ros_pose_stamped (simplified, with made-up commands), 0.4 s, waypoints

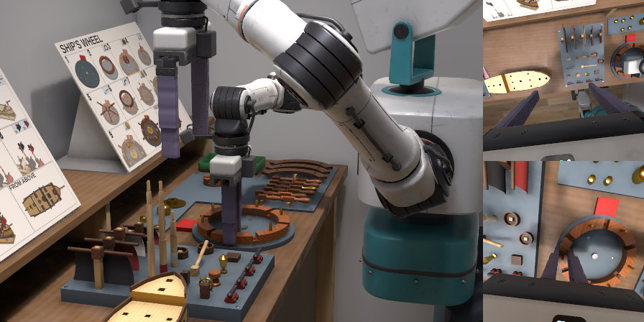R 395 -8 21, 0 0 -100, -1 -100 0, 21. L 380 290 289, 0 0 -100, 0 -100 0, 128. Base. Camera 1 1392 584, 25 -93 -27, -97 -26 -1
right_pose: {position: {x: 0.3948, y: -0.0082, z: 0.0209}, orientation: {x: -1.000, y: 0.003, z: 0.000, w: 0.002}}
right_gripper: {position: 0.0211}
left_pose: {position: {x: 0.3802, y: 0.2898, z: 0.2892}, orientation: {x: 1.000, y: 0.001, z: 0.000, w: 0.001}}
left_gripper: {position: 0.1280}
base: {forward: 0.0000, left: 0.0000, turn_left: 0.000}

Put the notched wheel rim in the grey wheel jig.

right_pose: {position: {x: 0.3950, y: -0.0081, z: 0.0169}, orientation: {x: -1.000, y: 0.004, z: 0.000, w: 0.001}}
right_gripper: {position: 0.0321}
